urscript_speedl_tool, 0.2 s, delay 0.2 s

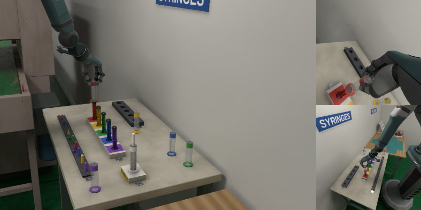R -268 401 1355, 1 100 3, 69 -3 72, 14, tips 14 33 124, 23 61 126, 5 62 125. Base. Camera 597, 1 34 94, 100 -3 0

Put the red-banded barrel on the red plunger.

speedl(in_tool([-0.002, -0.004, 0.122, 0.00, 0.00, 0.00]), a=5)
rq_move(255)
set_thumb([0.000, 0.000, 0.000])
set_index([0.000, 0.000, 0.000])
set_middle([0.000, 0.000, 0.000])
set_base([0.000, 0.000, 0.00])
